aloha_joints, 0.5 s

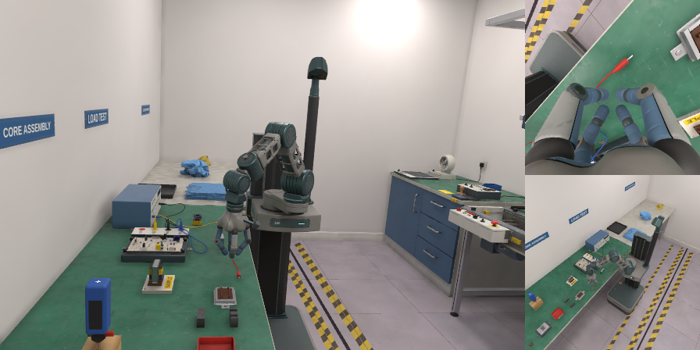R joints -18 59 32 97 9 56 39, 493 -234 78, -12 -1 -99, 4 -100 1, 24, tips 0 -21 158, 21 0 158, 0 21 158, -22 0 158. Torso joints 574. Base. Camera 1808 -324 607, -97 14 -18, 13 99 6
[-0.310, 1.027, 0.562, 1.686, 0.154, 0.970, 0.686, 0.15, 0.000, -0.021, 0.158, 0.021, 0.000, 0.158, 0.000, 0.021, 0.158, -0.022, 0.000, 0.158, 0.574, 0.000, 0.000, 0.000]

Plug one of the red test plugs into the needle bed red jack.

[-0.346, 1.016, 0.605, 1.679, 0.091, 0.922, 0.831, 0.15, 0.000, -0.021, 0.157, 0.021, 0.000, 0.157, 0.000, 0.022, 0.158, -0.022, 0.000, 0.158, 0.574, 0.000, 0.000, 0.000]
